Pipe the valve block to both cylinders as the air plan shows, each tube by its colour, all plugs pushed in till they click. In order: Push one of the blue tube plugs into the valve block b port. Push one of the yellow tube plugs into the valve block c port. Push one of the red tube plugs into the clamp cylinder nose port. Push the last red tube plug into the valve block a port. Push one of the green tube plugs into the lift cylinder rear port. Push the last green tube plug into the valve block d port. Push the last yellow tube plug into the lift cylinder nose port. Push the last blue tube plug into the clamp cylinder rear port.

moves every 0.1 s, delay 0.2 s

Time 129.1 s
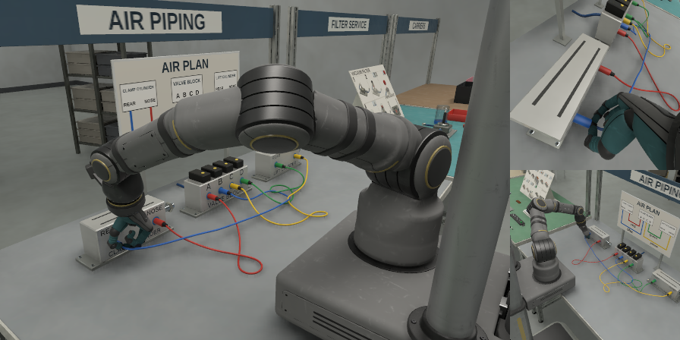C520 R435603414448585490565547560000t513530590i517546592m506538553e506522363

Rt502508497i501492496
R502499499t501509496i501491495
Rt502510495
Rt501509495
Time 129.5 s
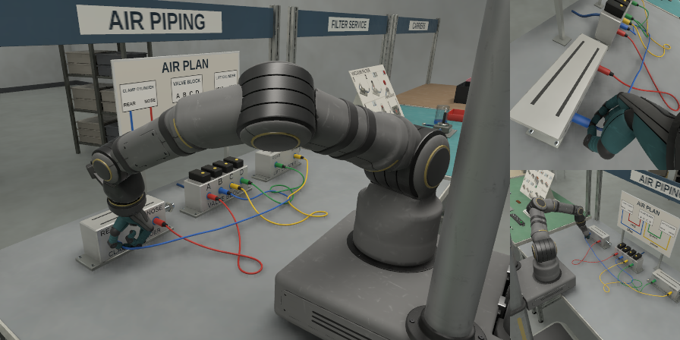C520 R436602414448585490565547560000t514530591i517545592m506538553e506522362

hold
R500499500t500504498i497495496m500499502
R500499501t499495499i496506498m500498506
R500499501t499490500i496514499m500499506
R501497501t499488501i498516500m499500505
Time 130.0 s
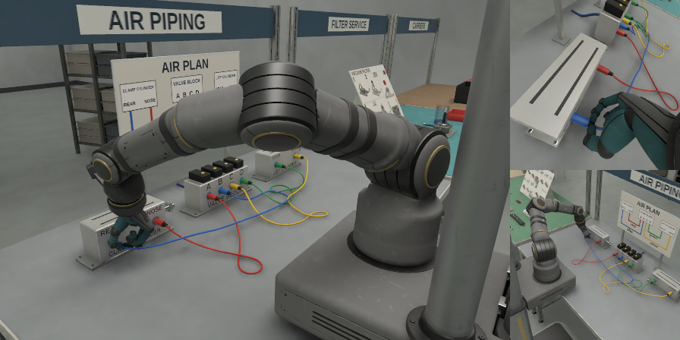C520 R436602413448585490565547560000t515530591i519545593m506538553e507521362

R500491499i498511500m499501505
R501484497t500496500
R503473492i499501500m500500502
R508464488e516484489
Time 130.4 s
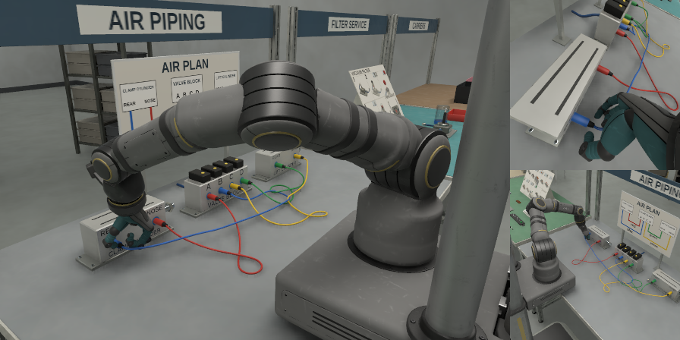C520 R436602413448585490565547560017t514519591i515561592m505537560e507521362

R517456484
R527452479
R535453477
R538457477
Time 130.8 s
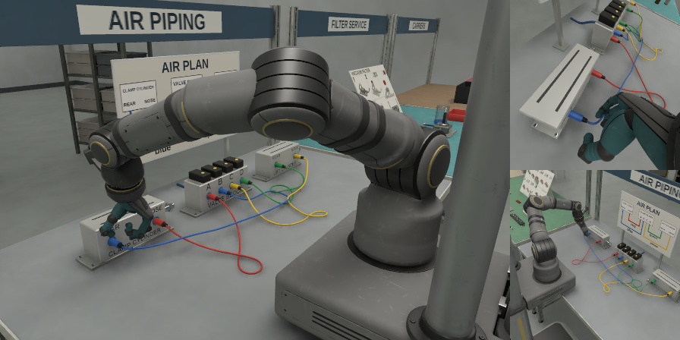C520 R437593410448585490565547560019t514518591i514562592m505537562e511517360

R534465481
R528473485
R522480489
R516486492
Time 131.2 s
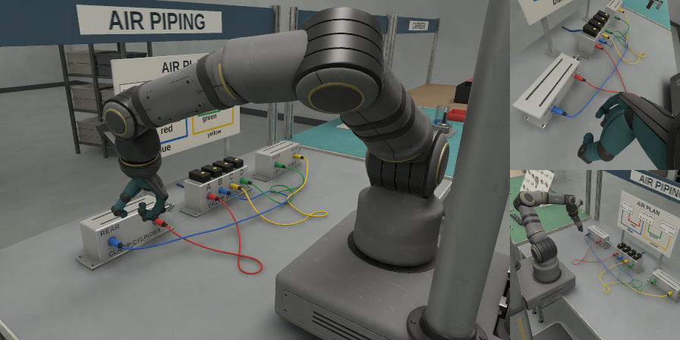C520 R447579403448585490564547560019t514518591i514562592m505537562e523507355

R510491495
hold
hold
hold
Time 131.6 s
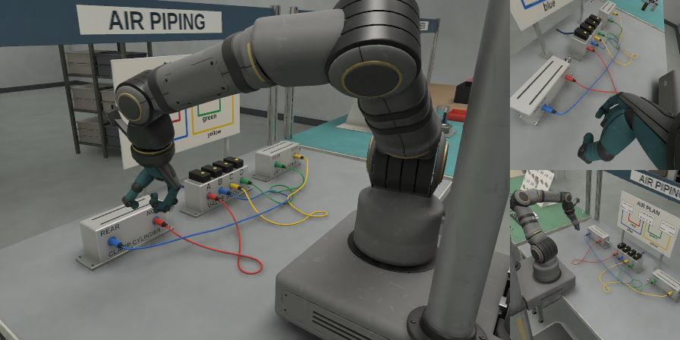C520 R453574400448585490565547560019t514518591i514562592m505537562e530503353

hold
hold
hold
hold
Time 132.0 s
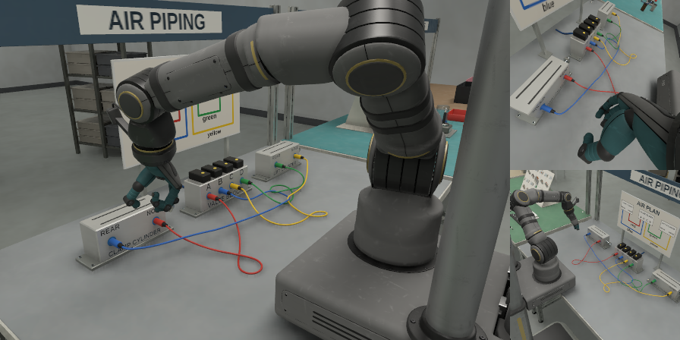C520 R454574399448585490565547560019t514518591i514562592m505537562e530503353

hold
hold
hold
hold
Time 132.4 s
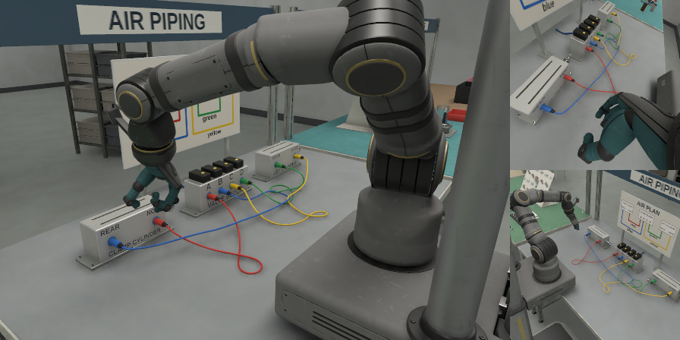C520 R454574399448585490565547560019t514518591i514562592m505537562e530503353

done
